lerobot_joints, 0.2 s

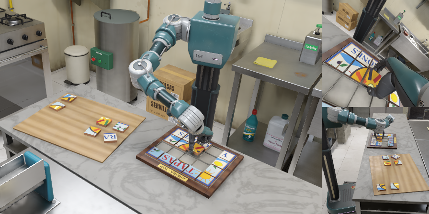R joints 72 8 -86 67 108 -94 -104, 460 86 42, 1 -1 -100, -96 29 -1, 49, tips 16 15 124, 24 79 125, 7 79 125, -10 43 56, -22 42 51. Torso joints 764. Base. Camera 1572 273 897, -82 -26 -52, -34 94 6
{"j1.pos": 71.6, "j2.pos": 7.8, "j3.pos": -86.1, "j4.pos": 67.2, "j5.pos": 107.8, "j6.pos": -93.6, "j7.pos": -104.3, "grip.pos": 51, "thumb_x.pos": 15.6, "thumb_y.pos": 14.7, "thumb_z.pos": 124.4, "index_x.pos": 24.0, "index_y.pos": 79.0, "index_z.pos": 125.2, "middle_x.pos": 6.5, "middle_y.pos": 78.9, "middle_z.pos": 125.4, "ring_x.pos": -9.8, "ring_y.pos": 43.1, "ring_z.pos": 56.0, "little_x.pos": -22.0, "little_y.pos": 42.1, "little_z.pos": 50.6, "t1.pos": 763.9, "forward.pos": 0.0, "left.pos": 0.0, "turn_left.pos": 0.0}

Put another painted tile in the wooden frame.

{"j1.pos": 71.2, "j2.pos": 7.8, "j3.pos": -86.2, "j4.pos": 66.9, "j5.pos": 107.5, "j6.pos": -93.4, "j7.pos": -104.7, "grip.pos": 36, "thumb_x.pos": 16.3, "thumb_y.pos": 29.8, "thumb_z.pos": 122.3, "index_x.pos": 22.7, "index_y.pos": 71.2, "index_z.pos": 124.5, "middle_x.pos": 6.3, "middle_y.pos": 71.0, "middle_z.pos": 124.1, "ring_x.pos": -10.0, "ring_y.pos": 43.0, "ring_z.pos": 55.9, "little_x.pos": -21.3, "little_y.pos": 41.3, "little_z.pos": 51.2, "t1.pos": 763.9, "forward.pos": 0.0, "left.pos": 0.0, "turn_left.pos": 0.0}
